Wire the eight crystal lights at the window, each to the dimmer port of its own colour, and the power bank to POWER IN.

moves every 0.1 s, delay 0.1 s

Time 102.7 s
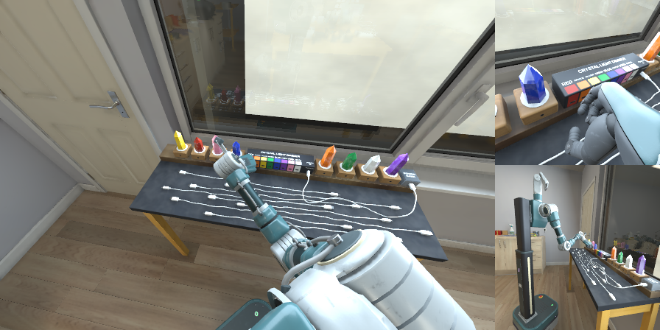C549 R486652382473590535581502558011t517528607i517566608m506543574r490540566l478539560e531633290 E465548

R444499508500484501500e480490519
R442500508501484500500e483486523
R443500509501484500500e482484523
R444500509501484500500e481481524
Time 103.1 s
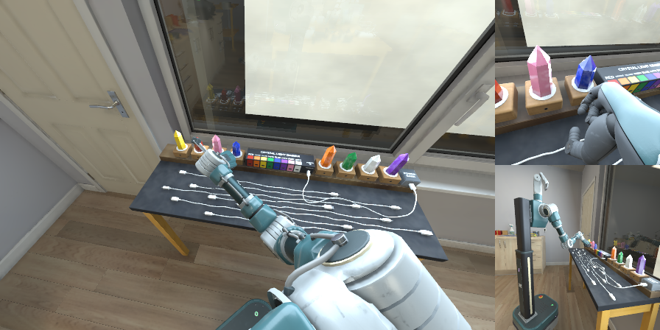C549 R466652385467590530569501572011t517528607i517566608m506543574r490540566l478539560e523628298 E465548

R443499508500484501500e480479525
R444499508500484501500e480475528
R445500509500484501500e474475523
R446503509500484500500e468476516
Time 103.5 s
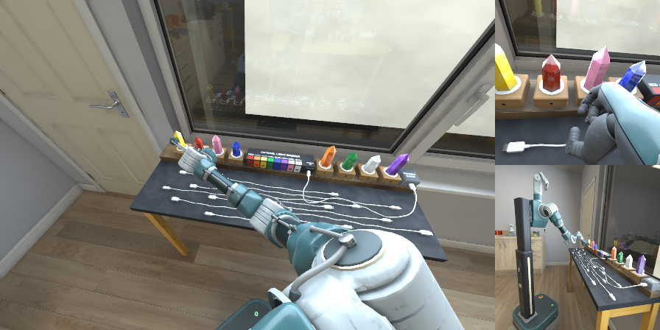C549 R440652389460589521549502587011t517528607i517566608m506543574r490540566l478539560e514619308 E465548

R452513507501484500500
R463524505501484500500
R480532502500485501500
R493532500500485501500
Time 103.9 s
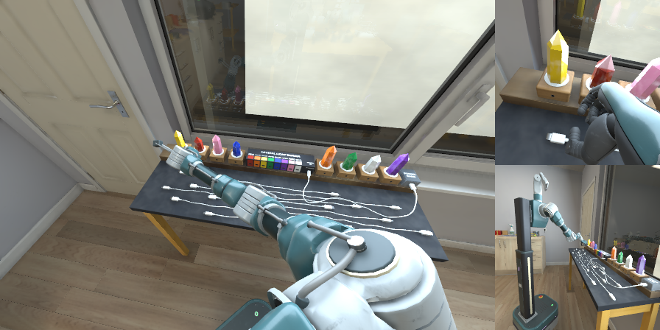C549 R425659392457590513532501595011t517528607i517566608m506543574r490540566l478539560e505612310 E465548

R500528499500488500500
R501521499501492500500
R500511499
hold
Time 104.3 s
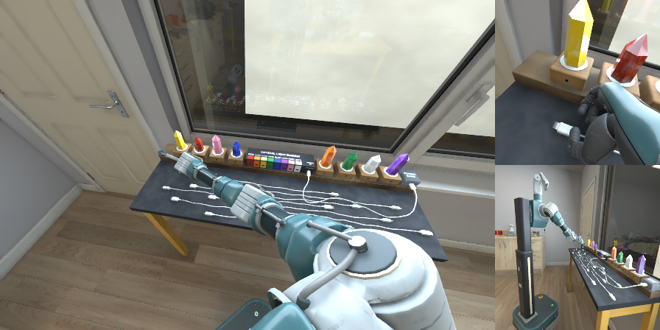C549 R424669392455589507517501598011t517528607i517566608m506543574r490540566l478539560e505613310 E465548

hold
hold
R500499498
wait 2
R500498498
hold
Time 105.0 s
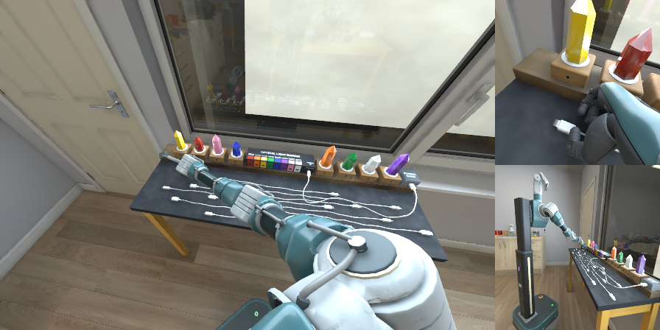C549 R424670392455589507517501598011t517528607i517566608m506543574r490540566l478539560e505613310 E465548

R500499498
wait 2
R499499498
R498500496
R497501495
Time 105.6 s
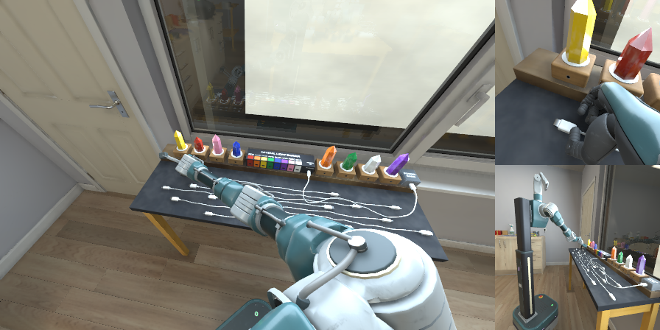C549 R424670391455589507517501598011t517528607i517566608m506543574r490540566l478539560e505613309 E465548

R497502494500501500500
R497503495
R497503495
R498504496
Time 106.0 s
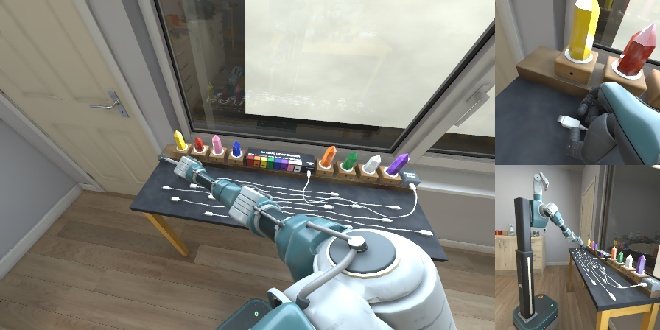C549 R422671390455589507518501598011t517528607i517566608m506543574r490540566l478539560e503613308 E465548

R499504497500501499500
R500505498
R500504499
R500505498
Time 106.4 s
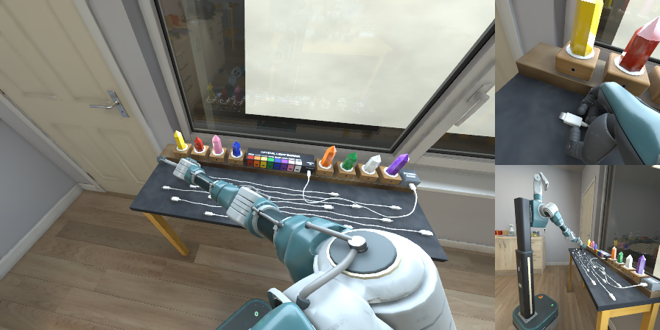C549 R422673389456590507519501598011t517528607i517566608m506543574r490540566l478539560e502613308 E465548

R500505498
R500505498
R501505499
R500499498
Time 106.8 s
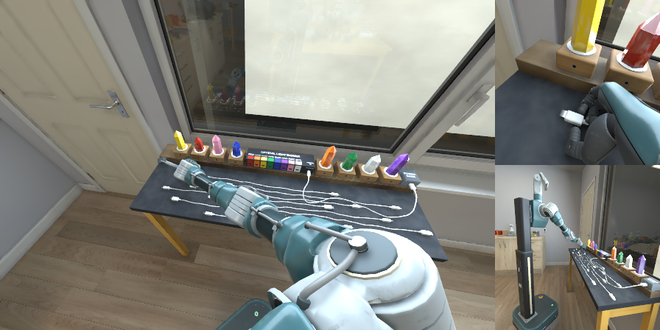C549 R422675390456589507519501598011t518528606i517566608m506543574r490540566l478539560e501612308 E465548

R501499499
hold
R501499499
hold
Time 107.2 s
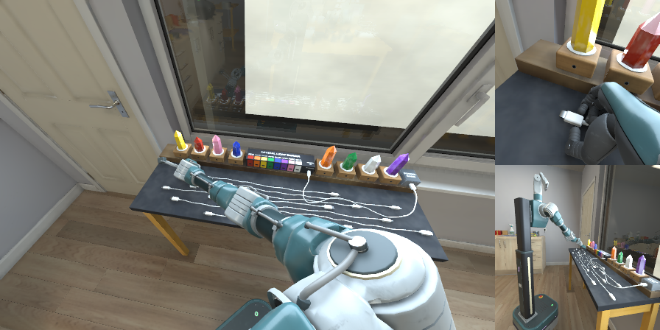C549 R422675389456590507519502598011t518528606i517566608m506543574r490540566l478539560e501612308 E465548

hold
R501500498t499502500i500498500
Rt500505500i501495500
hold
Ri501495500
R500500499t499500500i500499500
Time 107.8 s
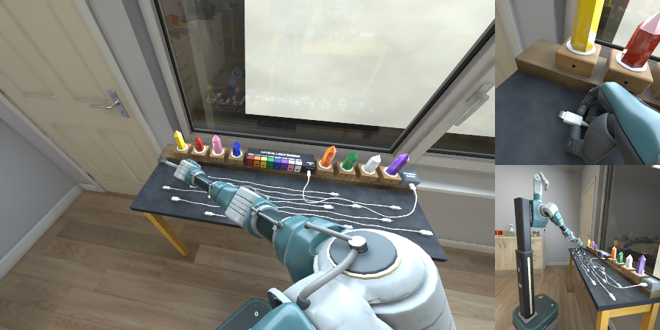C549 R422675389456589507519501598006t518532606i518562608m506543574r490540566l478539560e501613308 E465548

Rt500506496i501492495m500500499r500500499l501500499
Rt501515491i503484490m500500497r500500497l501500497
Rt503521487i505479486
Rt502517491i504483490m500500497r500500497l501500497
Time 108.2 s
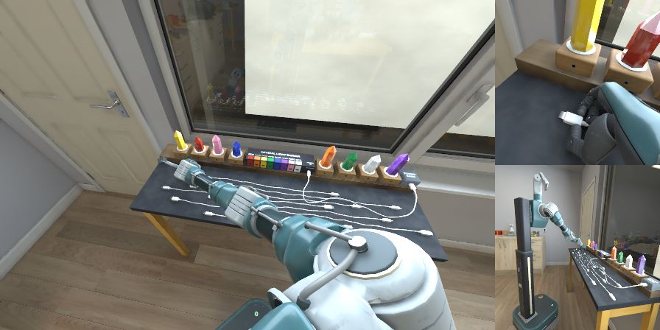C549 R422675389456590507519501598005t518532606i518560607m506543572r490540563l479539557e501612308 E465548

Rt501515493i503485492m500500497r500500497l501501497
Rt500510495i502489495m500500497
R500494498m500500497r500500497l500500498
R500484498500501500500t500513493i502487493m500500497l500500498
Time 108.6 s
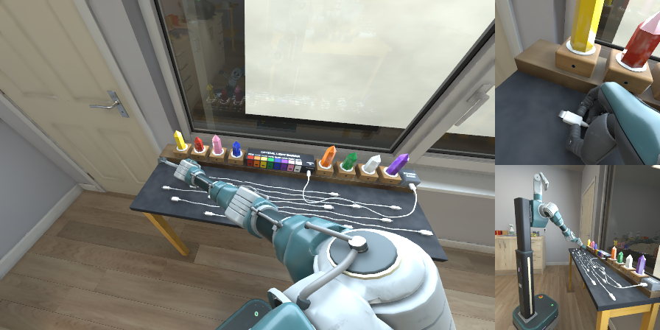C549 R422674389456590507519501598004t519533606i518560608m506543568r490540560l479540554e501613308 E465548

R500471499500505500500t500512494m500500497r500501497l500500498
R501461499500512501500t500510495i502489494m500500497l500501498
R508458497500517501500m500500497r499501498
R519461494500520500500t501513493i503487492m500501498r499501498l500501499
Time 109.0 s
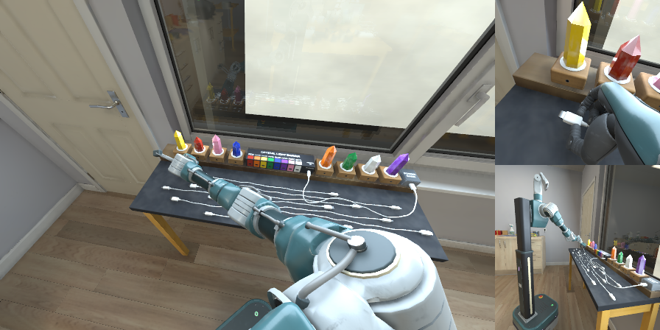C549 R425659389457589515536502593004t518533606i518560608m506544564r490541557l479541552e503614308 E465548

R533471493499520500500t501515492i503485491l500501499
R543483492499520500500t501517490i504482489m500501499r500502499e521512496
R549494492500520500500t501519489i502481487e524514495
R549499491500520499500t502521487i503479485e524513494
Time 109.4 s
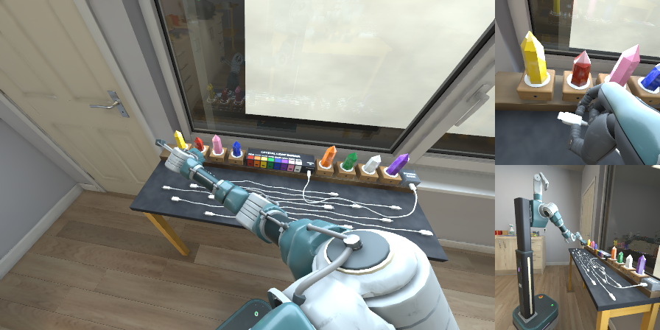C549 R439653387462589524557502582005t518533606i518560608m506545562r490543556l478542551e511619306 E465548

R549501491500520500500t503523486i505478484e524511496
R549500491500520500500e523509496
R550500491499520500500
R550500491499521499500
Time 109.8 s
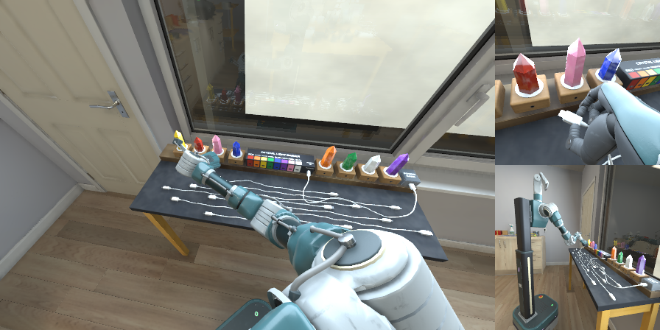C549 R459653384470590533577503563005t519533607i518560608m506545562r490543556l478542551e521624303 E465548

R549500491499521499500
R549500492500520499500
R549500492500520500500
R549500492500520500500
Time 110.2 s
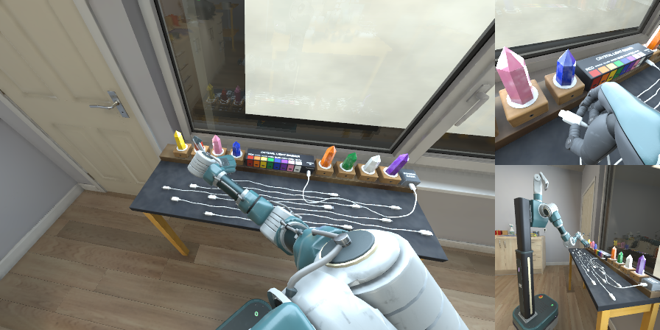C549 R480653382481590539592502539005t519533607i518560608m506545562r490543556l478542551e527627299 E465548

R549500492500520500500e517504496
R548499492500520499500e517503497
R546500493500520499500
R542503494499520499500t501521487i505480486
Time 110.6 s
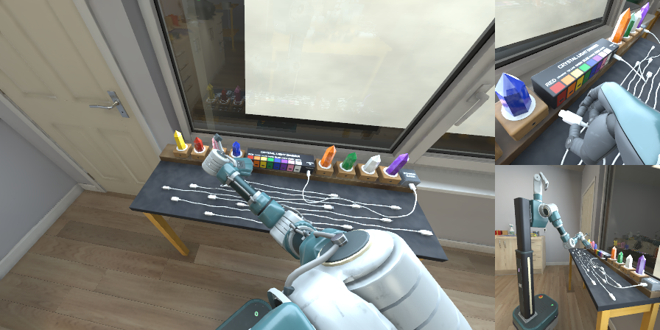C549 R499653379493590543599502512005t519533607i518560608m506545562r490543556l478542551e534629297 E465548

R533508498499520500500t500520488
R523514502500520500500t500516491i504484490m500501499r500501499l500501499
R512517505500516500500t499511494i502488493
R505517505500510499500t499510494i502489494
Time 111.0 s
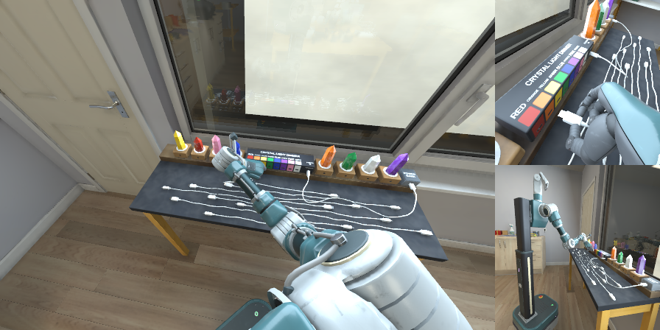C549 R510658380504590543599502486005t519533607i518560608m506546562r490544555l478542550e532629297 E465548

R502512504
R501506501
hold
hold
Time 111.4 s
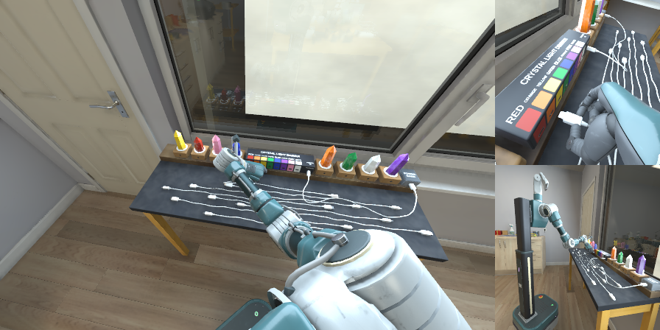C549 R511662381506590542598502482005t518533606i518560608m506546561r490544555l478542550e530629298 E465548

R499499499m500499501r500499501l500499501
hold
hold
R500499502498501499500
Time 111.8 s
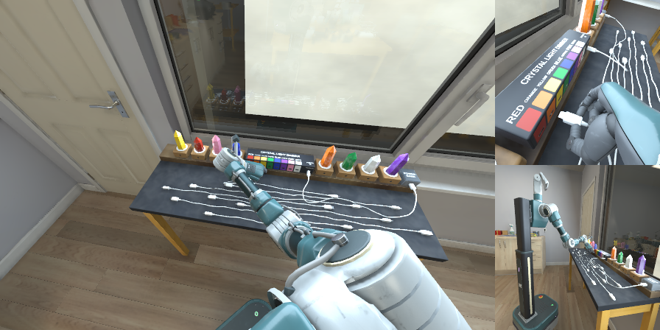C549 R511662381506590542598501482005t518533606i518560608m506545562r490543556l478542551e530629298 E465548

R499499505497502499500
R499499506496502498500
R499499504
R500499503498501499500
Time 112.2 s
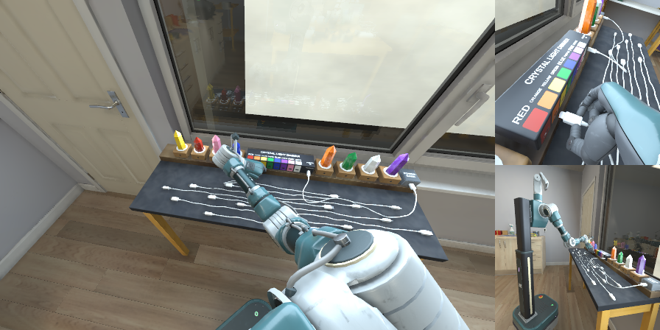C549 R510662383509592538598499480005t518533606i518560608m506545562r490543556l478542551e527626301 E465548

R501499502
R500499503500500500500
R500499502
R500499502
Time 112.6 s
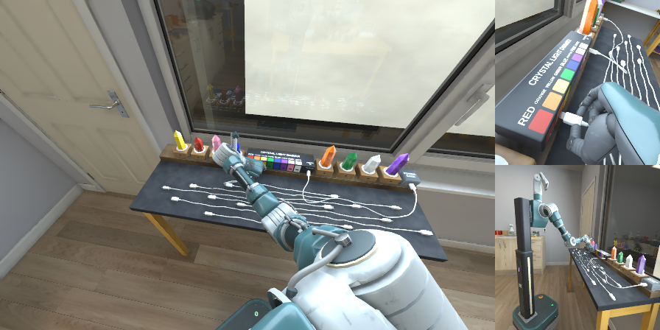C549 R510662385509592537598498480005t518533606i518560608m506545562r490543556l478542551e526625302 E465548

R501499502
R501499503t501511494i503487492
R501499503t501513493i503485490
Rt502516492i504483489
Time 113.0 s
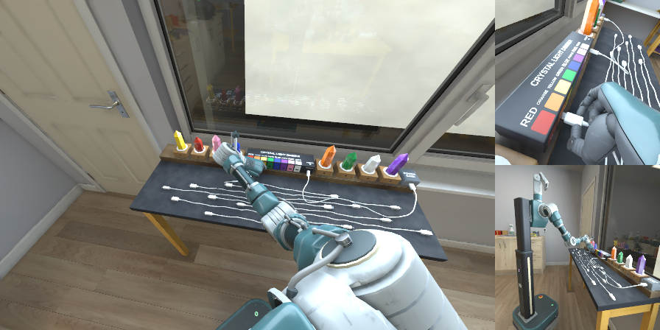C549 R511662386509592537598498480005t517533606i520560608m506545562r490543556l478542551e526625303 E465548

Rt503518490i502481487
Rt504520489i502479486
Rt505522486i505477483
Ri505477484
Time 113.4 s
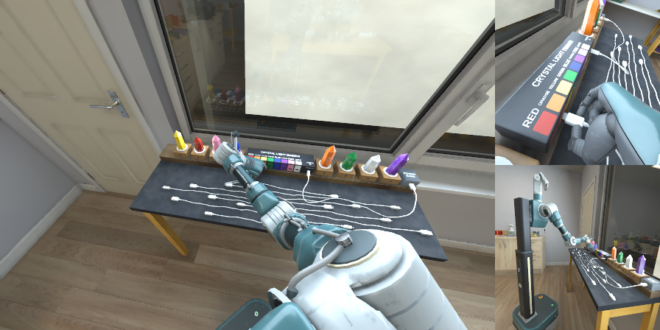C549 R511662386509592537598498480005t516533606i518560608m506545562r490543556l478542551e526625303 E465548

hold
Rt505526483i506475481
R501499501500502500500t505527482i506474480
R501499502500503500500i506474479
